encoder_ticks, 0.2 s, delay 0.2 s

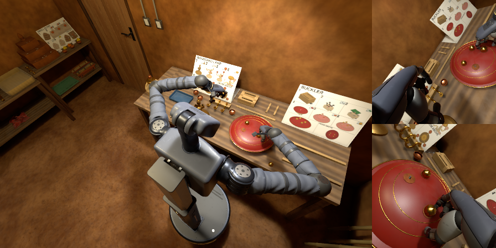R joints 71 58 -88 111 58 -47 29, 524 -190 96, 0 0 -100, 84 55 0, 29, tips 15 19 124, 14 82 126, 7 44 74, -10 40 66, -21 39 60. L joints 90 50 -71 121 74 -79 45, 491 129 312, 0 0 -100, -89 45 0, 29, tips 16 -17 107, 17 -77 108, 6 -44 74, -10 -40 66, -21 -39 60. Torso joints 671. Base. Camera -213 -275 1165, 41 44 -80, 60 -79 -12
2852,2709,1047,3314,2706,1517,2381,29,15,19,124,14,82,126,7,44,74,-10,40,66,-21,39,60,3074,2623,1237,3430,2892,1145,2556,29,16,-17,107,17,-77,108,6,-44,74,-10,-40,66,-21,-39,60,671,0,0,2048

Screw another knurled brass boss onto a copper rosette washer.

2842,2754,1049,3352,2702,1525,2379,25,15,19,124,14,74,125,6,44,73,-10,40,66,-21,39,60,3075,2624,1238,3432,2892,1145,2557,29,16,-16,107,17,-77,108,6,-44,74,-10,-40,66,-21,-39,60,671,0,0,2048
